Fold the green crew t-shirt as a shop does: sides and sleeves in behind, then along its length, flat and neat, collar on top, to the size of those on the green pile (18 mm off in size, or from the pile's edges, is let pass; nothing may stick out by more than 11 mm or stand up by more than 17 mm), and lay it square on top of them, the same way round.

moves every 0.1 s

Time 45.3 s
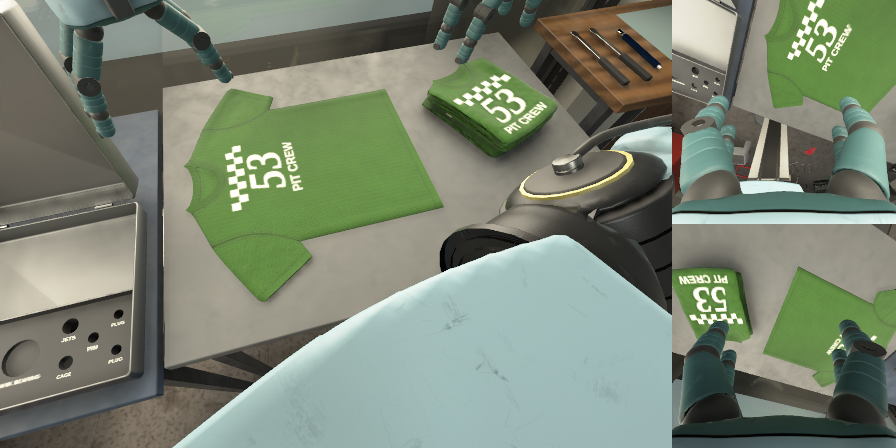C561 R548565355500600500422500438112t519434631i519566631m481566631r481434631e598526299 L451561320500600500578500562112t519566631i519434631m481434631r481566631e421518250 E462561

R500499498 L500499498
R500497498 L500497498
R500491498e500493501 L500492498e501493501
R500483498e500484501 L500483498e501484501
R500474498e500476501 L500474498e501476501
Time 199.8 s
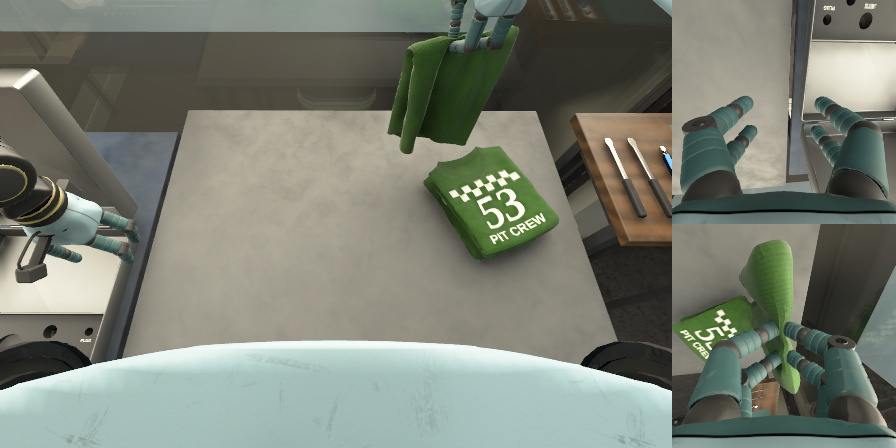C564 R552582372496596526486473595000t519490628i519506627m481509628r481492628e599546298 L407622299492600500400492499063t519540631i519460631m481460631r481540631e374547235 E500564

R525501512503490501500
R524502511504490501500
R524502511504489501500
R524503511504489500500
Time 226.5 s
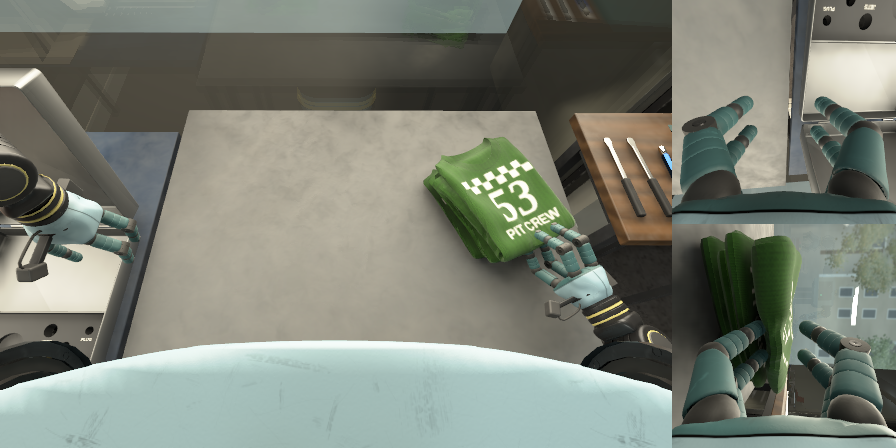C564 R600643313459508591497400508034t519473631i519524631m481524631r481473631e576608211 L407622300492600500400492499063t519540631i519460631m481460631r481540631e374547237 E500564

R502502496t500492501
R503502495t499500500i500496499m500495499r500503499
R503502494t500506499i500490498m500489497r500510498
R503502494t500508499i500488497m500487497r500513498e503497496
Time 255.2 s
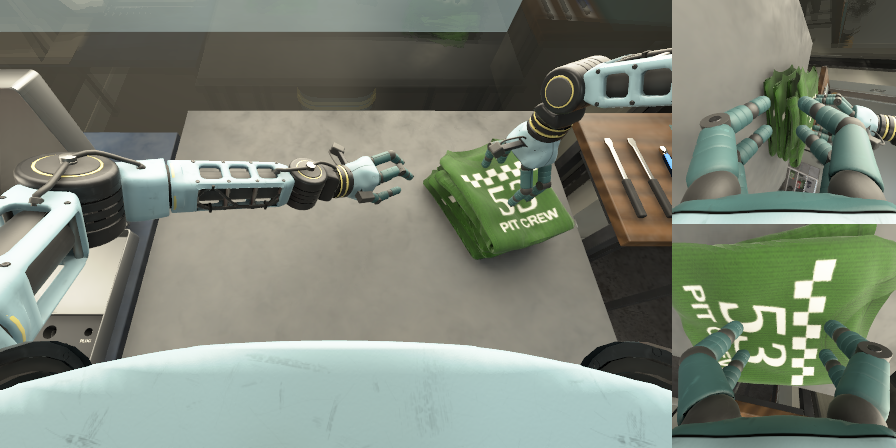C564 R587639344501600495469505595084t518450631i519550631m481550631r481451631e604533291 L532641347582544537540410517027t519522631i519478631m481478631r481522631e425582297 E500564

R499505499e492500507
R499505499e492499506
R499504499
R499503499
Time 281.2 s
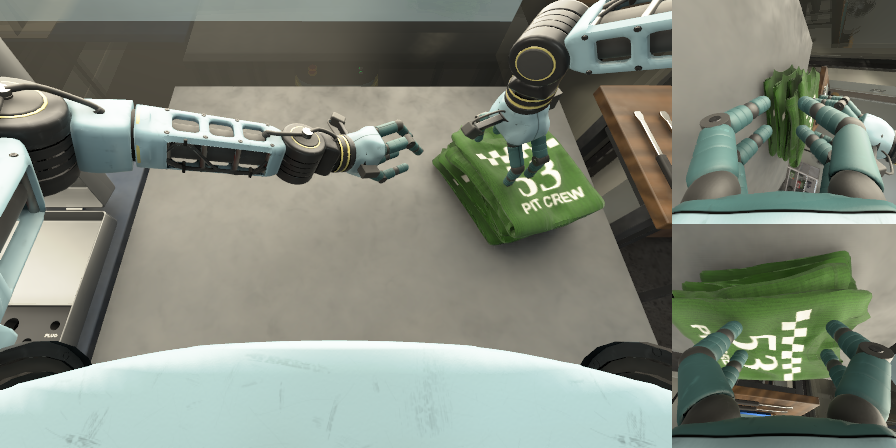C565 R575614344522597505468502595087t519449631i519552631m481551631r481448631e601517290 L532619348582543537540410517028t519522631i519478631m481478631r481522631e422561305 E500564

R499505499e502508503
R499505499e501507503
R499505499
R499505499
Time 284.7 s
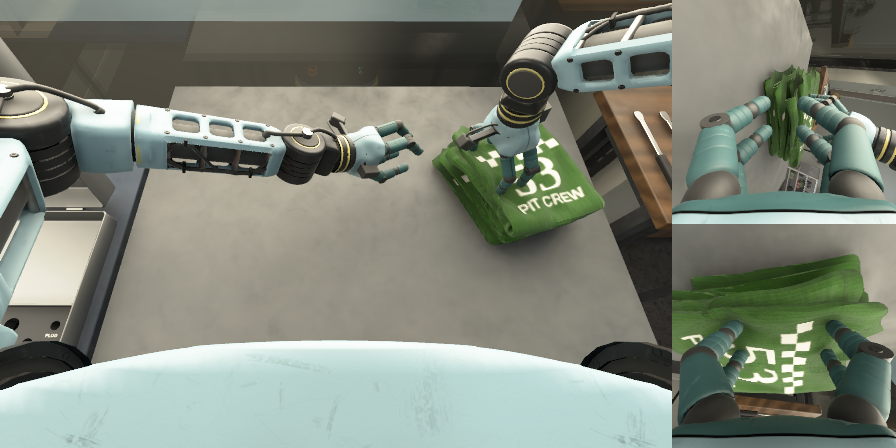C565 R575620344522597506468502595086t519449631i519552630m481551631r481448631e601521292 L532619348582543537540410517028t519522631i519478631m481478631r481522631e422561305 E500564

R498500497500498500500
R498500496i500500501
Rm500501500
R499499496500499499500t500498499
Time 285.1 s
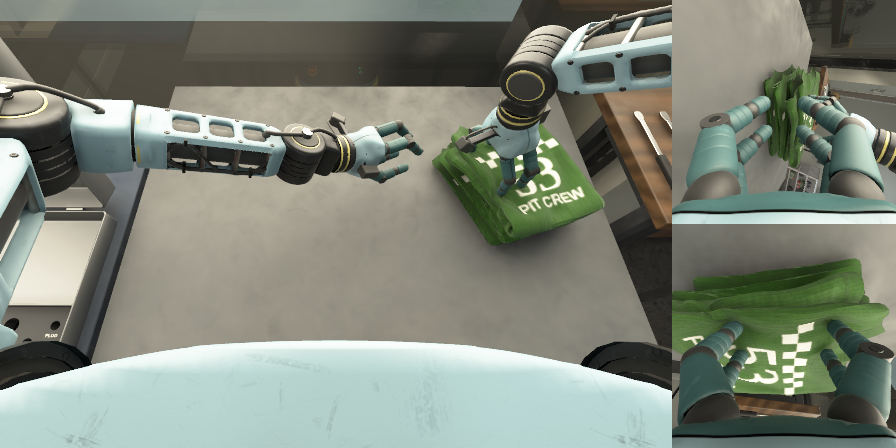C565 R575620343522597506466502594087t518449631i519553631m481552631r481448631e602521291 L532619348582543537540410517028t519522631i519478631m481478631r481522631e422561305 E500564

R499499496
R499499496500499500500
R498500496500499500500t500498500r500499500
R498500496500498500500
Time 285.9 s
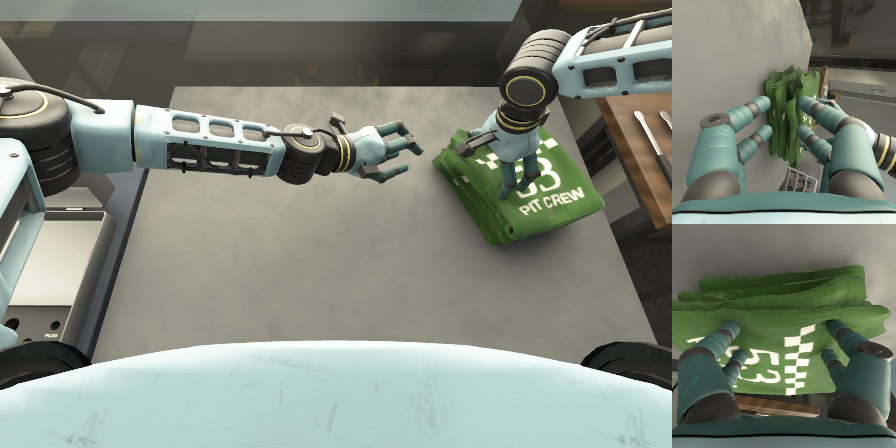C565 R574620341522597506464502593089t518447631i519552631m481552631r481448631e602520291 L532619348582543537540410517028t519522631i519478631m481478631r481522631e422561305 E500564

R499500497
R499500497500499500500
hold
R499500498500499500500i500499500
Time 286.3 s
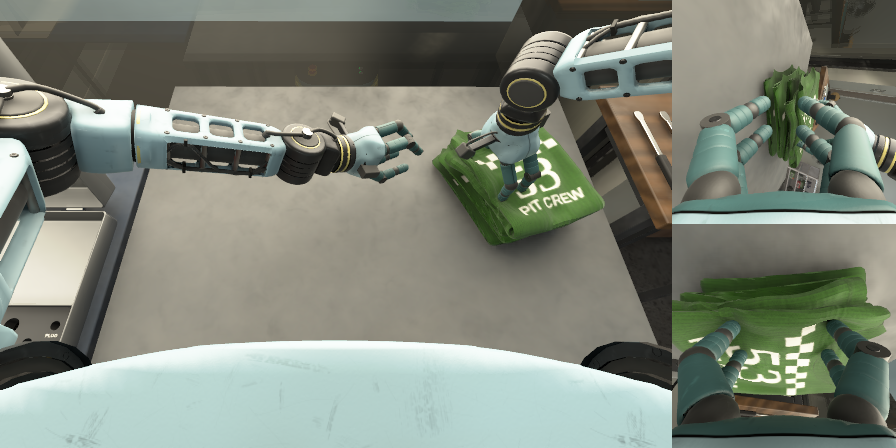C565 R574620341522597507463502593089t519447631i519552632m481552631r481448631e602520290 L532619348582543537540410517028t519522631i519478631m481478631r481522631e422561305 E500564

hold
hold
Rt499500501
Rt499501501
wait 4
Rt500500499
hold
Rt501499499
R500499499
R500498500
hold
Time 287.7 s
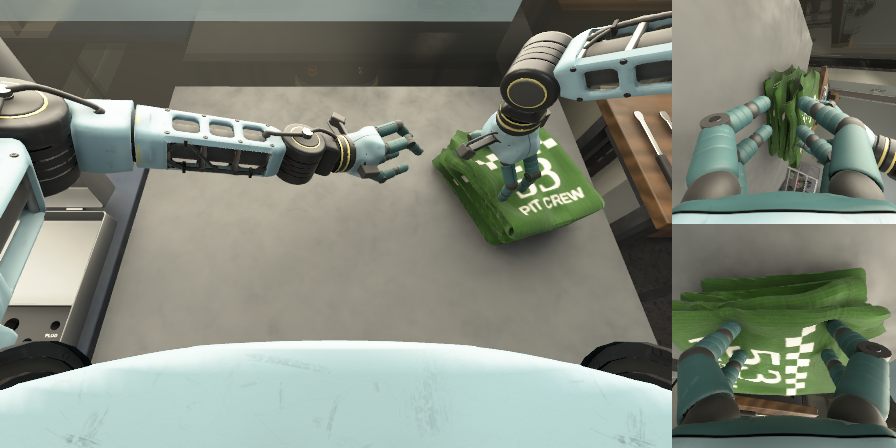C565 R574620341522597507463502593089t519447631i519552631m481552631r481448631e602520290 L532619348582543537540410517028t519522631i519478631m481478631r481522631e422561305 E500564

R500498501
R500499501500501500500i500500499m500501500
R500499501
R500499502
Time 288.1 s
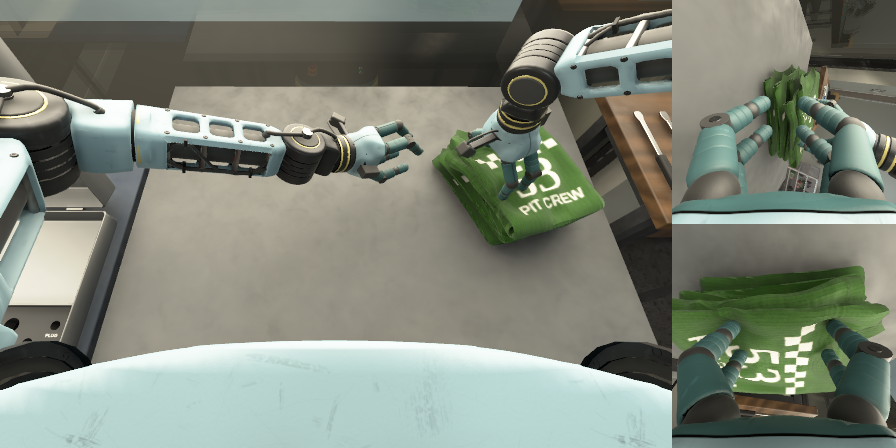C565 R574620341522597506463502593089t519447631i519552631m481553631r481448631e602520290 L532619348582543537540410517028t519522631i519478631m481478631r481522631e422561305 E500564

R500499502500501500500
R500499502501502500500
R500499502
R500500502i500501500
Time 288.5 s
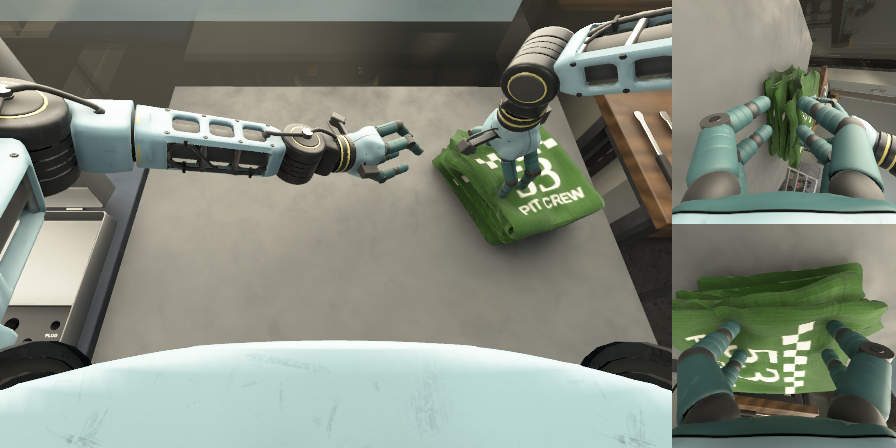C565 R575620342522597506465502594089t519447631i519552630m481553631r481448631e602520291 L532619348582543537540410517028t519522631i519478631m481478631r481522631e422561305 E500564

R500500502500502499500
R500500502t499500501i500501501r500499500
R500499503
R501499503500501500500
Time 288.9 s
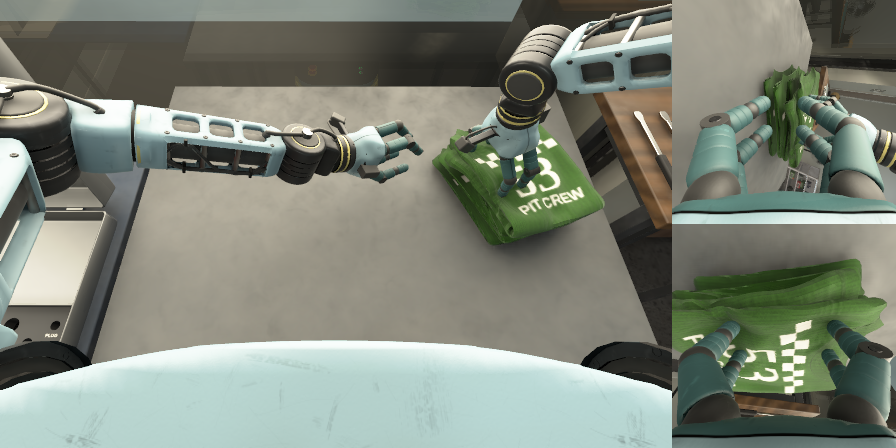C565 R575620343522597506466502594090t518446631i519553631m481553631r481447631e601521292 L532619348582543537540410517028t519522631i519478631m481478631r481522631e422561305 E500564

R501499502500502500500i500501500
R501500501
R501500501500502500500
R501500502
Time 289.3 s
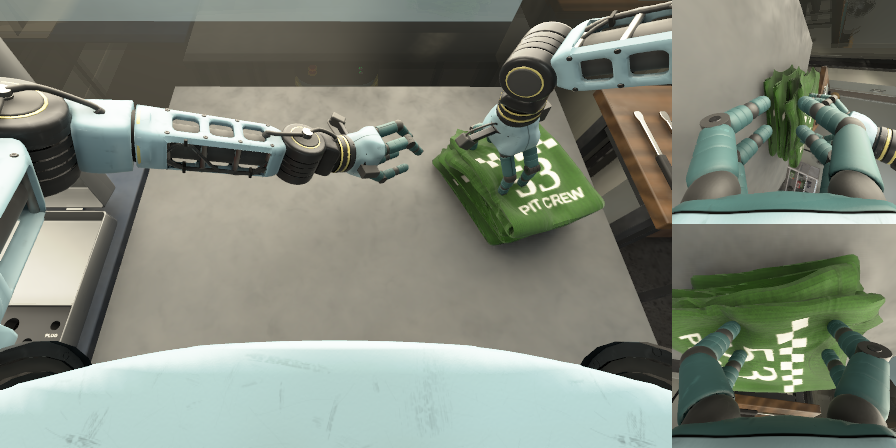C565 R575620344522597505468502595091t518446631i519553631m481553631r481447631e601521292 L532619348582543537540410517028t519522631i519478631m481478631r481522631e422561305 E500564

R501499502500502500500
R501499502i500501500m500501500
R502499502501502500500t501501500
R502500502501502500500
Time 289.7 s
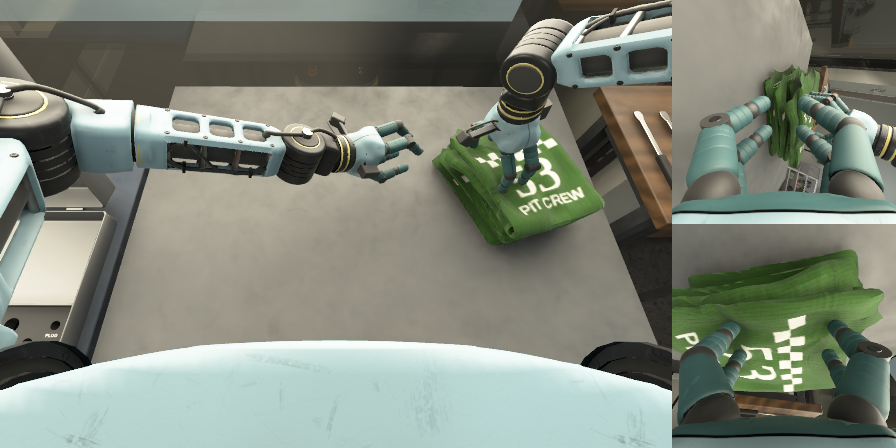C565 R576620345522597505470502595091t518446631i519554631m481553631r481447631e601521292 L532619348582543537540410517028t519522631i519478631m481478631r481522631e422561305 E500564

R502500502
R501500501500502500500
R501499501500502500500
R501499501500502500500t500500499r500499500
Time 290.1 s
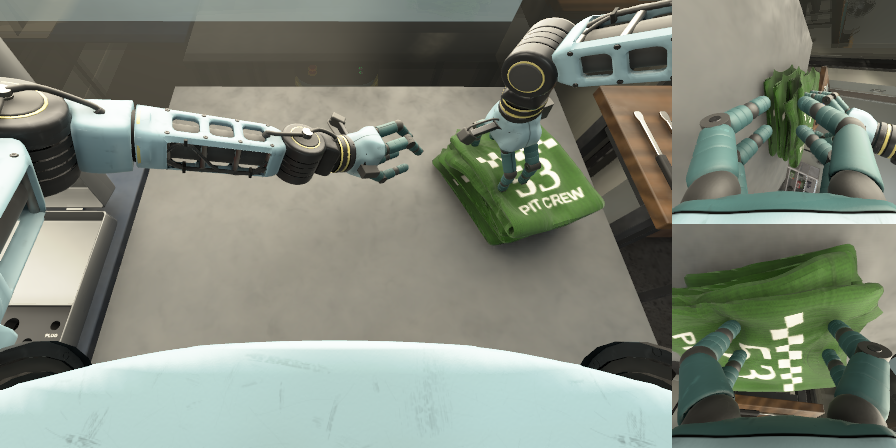C565 R576620346522597505472502596091t519447631i519554631m481553631r481447631e601522292 L532619348582543537540410517028t519522631i519478631m481478631r481522631e422561305 E500564

R501499501500502500500
Rt499499500
hold
hold
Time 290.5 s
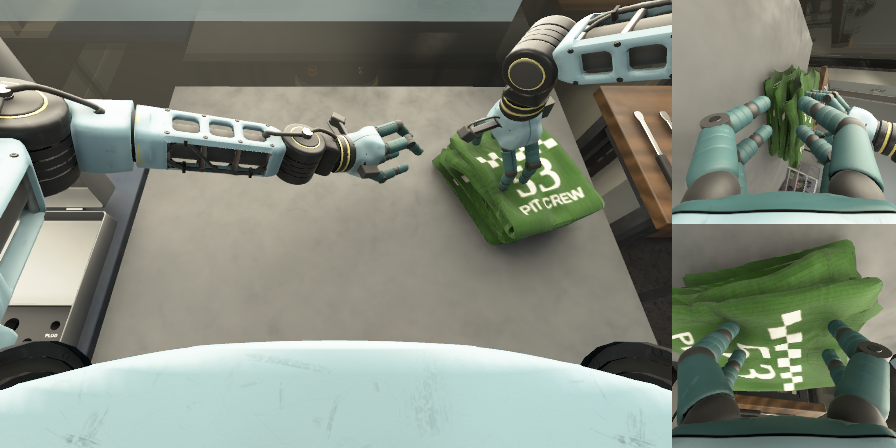C565 R577620346522597504473502596091t519446631i519554631m481554631r481446631e601522292 L532619348582543537540410517028t519522631i519478631m481478631r481522631e422561305 E500564

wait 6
Rt501501500
hold
R500500499
hold
hold
R500493499
R500486499
R500481499t499500500
R499481498500502500500t499501500i500499500m500499500r500501500
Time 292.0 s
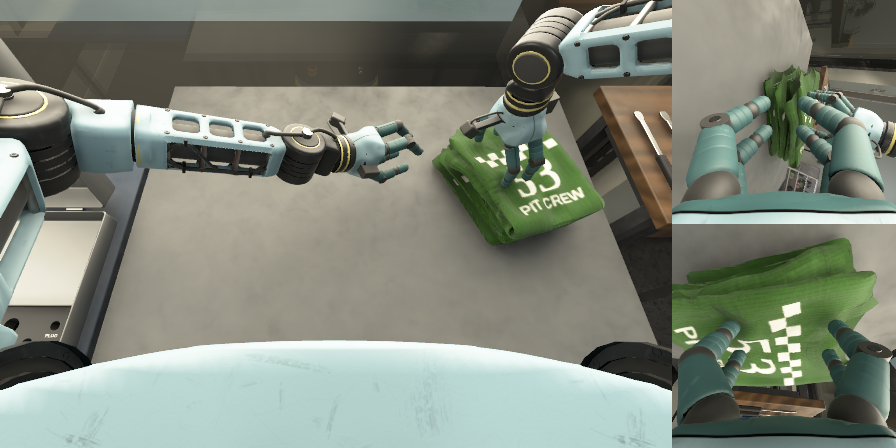C565 R577617346522597504474502596091t519446631i519554631m481554631r481446631e601520291 L532619348582543537540410517028t519522631i519478631m481478631r481522631e422561305 E500564

R500482499502507503500
R501483500504514506500t500501500r500502500
R502483501505519509500i500499500m500499500r500501500
R504483502506521511500t500501500m500499500r500502500
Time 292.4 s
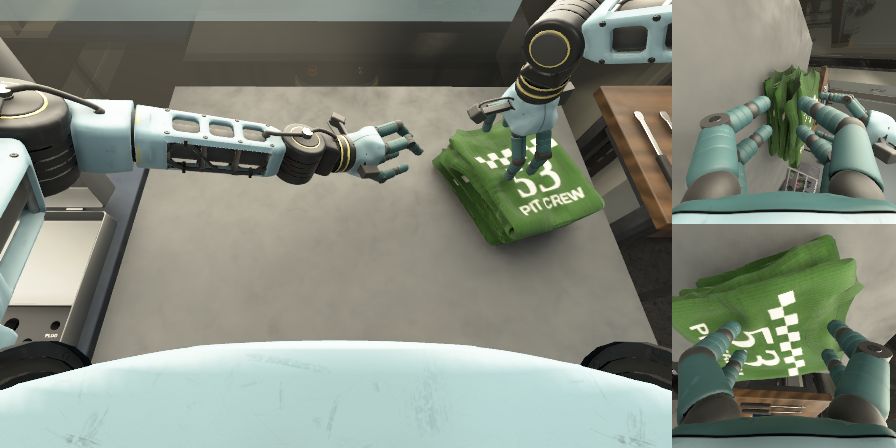C565 R577611346517598505485498599090t518447631i519553631m481553631r481448631e604519288 L532619348582543537540410517028t519522631i519478631m481478631r481522631e422561305 E500564

R505484503506521511500t500505501i500493501m500493501r500507501
R506484503506521511500t500502500i500497500m500498500r500502500
R506485504506521511500t500505501i500493501m500493501r500508501
R507487505506522511500t500499500i500501500m500500499r500501500
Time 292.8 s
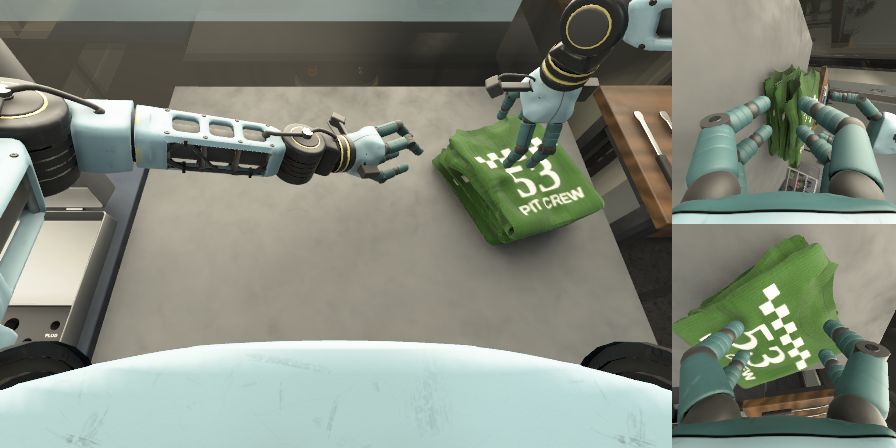C565 R579606348506599509510491599082t518451631i519549632m481549632r481452631e610519282 L532619348582543537540410517028t519522631i519478631m481478631r481522631e422561305 E500564

R508488506506522511500t500499500i500501500m500501500r500498500
R509490505506522511500m500501500r500499500
R509492505506521511500t500504500i500494500m500494500r500506500
R509495505506521511500t500502500i500498500m500499500r500501500
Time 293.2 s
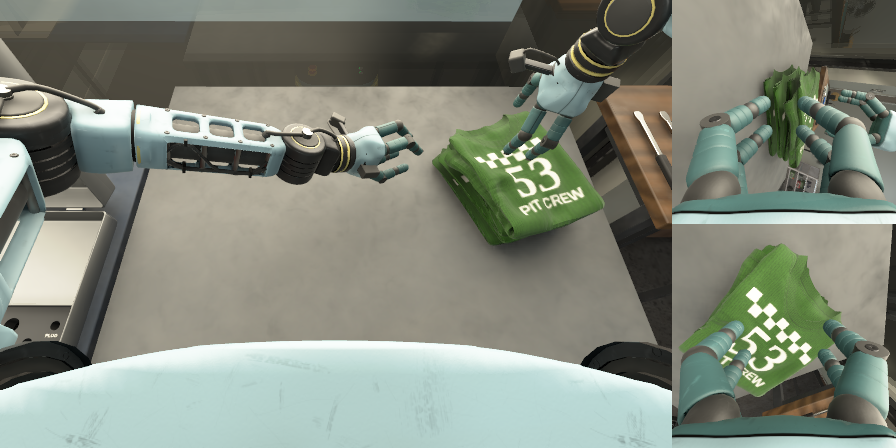C565 R582603350496599515535487593081t518451632i519548632m481547631r481453631e614521277 L532619348582543537540410517028t519522631i519478631m481478631r481522631e422561305 E500564

R510497505505522511500t500507500i500489500m500488500r500512500
R511498506504523511500t500499500i500502500m500501500r500499500
R512499506503523511500t500504500i500495500m500495500r500505500
R513499507503523510500t500500499i500503499m500504499r500496499
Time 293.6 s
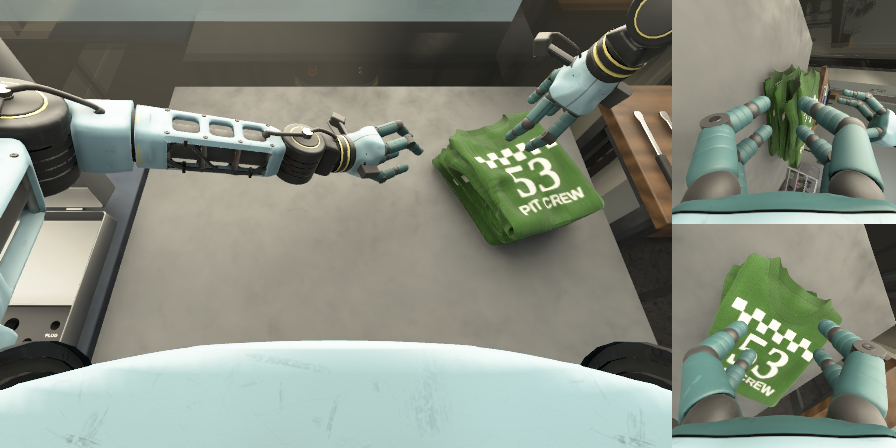C564 R585602353489597521559489580073t518454632i519544632m481543632r481458632e618523273 L532619348582543537540410517028t519522631i519478631m481478631r481522631e422561305 E500564

R515499507503523510500
R516499507503523510500t500500499i500501500m500502500r500497500
R518499508502523510500r500499500
R518499508502523511500t500502500i500499500m500498500r500501500
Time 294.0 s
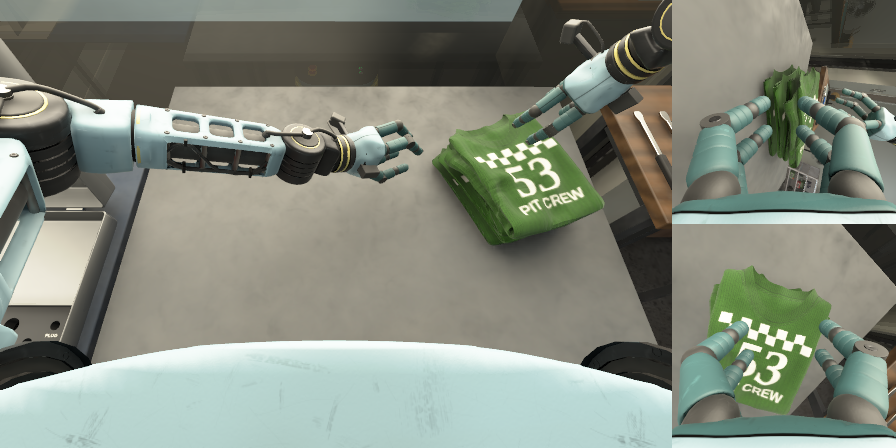C565 R590602356484595528578495562072t518456630i519544631m481545631r481456631e620526270 L532619348582543537540410517028t519522631i519478631m481478631r481522631e422561305 E500564

R518499508502523511500t500501501i500499500
R519499508503523510500t500502501i500501500m500499500
R519499509503523510500t500505500i500495500m500494500r500506500
R519499509503523510500t500502500i500497500m500498500r500503500
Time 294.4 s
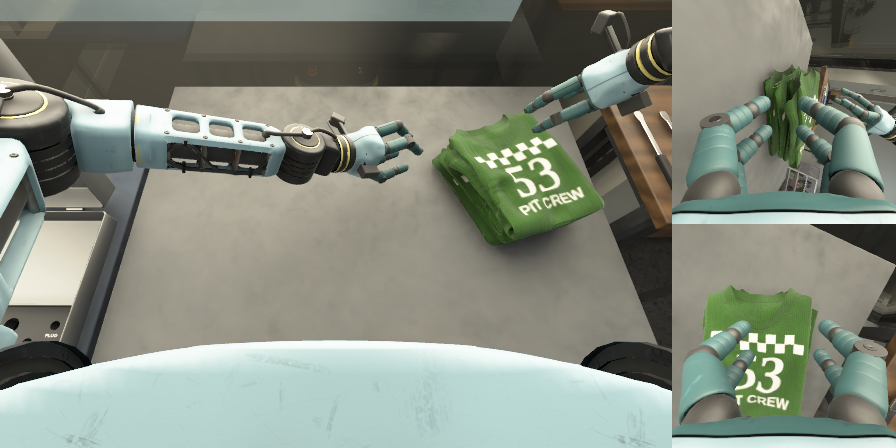C565 R597602359480592534592505540069t518458631i519543632m481542631r481458631e622528268 L532619348582543537540410517028t519522631i519478631m481478631r481522631e422561305 E500564

R518500508503523510500t500506500i500491500m500490500r500510500
R517500508502523510500t500501500i500501500m500499500r500501500
R515499507502523510500t500499500i500500499r500499500
R514499507502523511500t500499500i500501500r500498500
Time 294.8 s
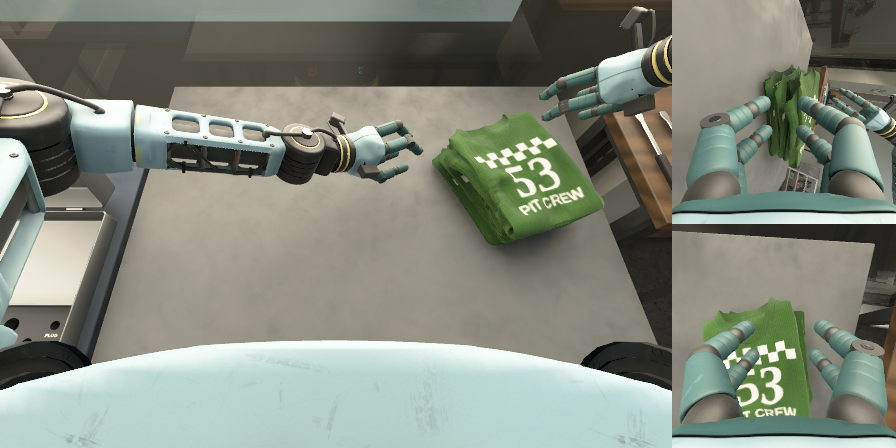C564 R603602362480589542598515515063t518461631i519540631m481538631r481462631e623530266 L532619348582543537540410517028t519522631i519478631m481478631r481522631e422561305 E500564

R513499507501522512500i500499500r500499500
R513500507500521513500i500499500m500499500r500501500
R513502507499520514500i500499500m500499500
R512503507499520515500
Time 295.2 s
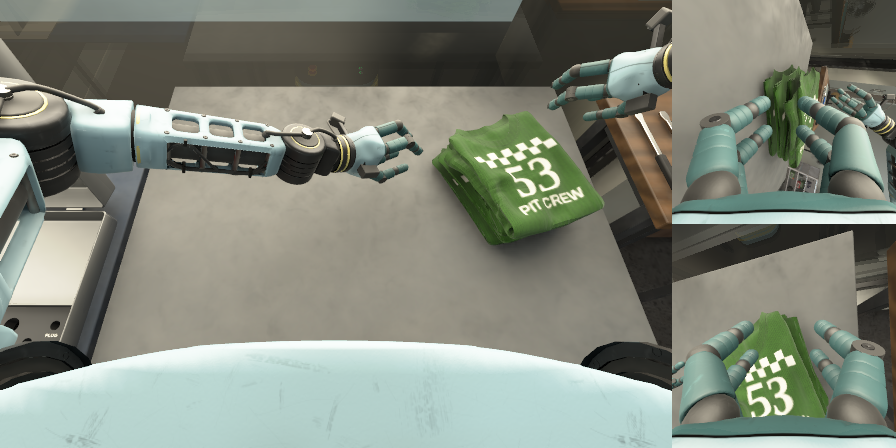C564 R607603365478586547595530491062t518461631i519539631m481539631r481462631e623532266 L532619348582543537540410517028t519522631i519478631m481478631r481522631e422561305 E500564

R511504506499520515500t500505500i500493500m500493500r500507500
R511505506499520515500t500501500i500499500m500499500r500501500
R511506506499520515500t500506499i500492499m500491499r500508499
R511507506499520515500t500501500i500501500m500501500r500499500
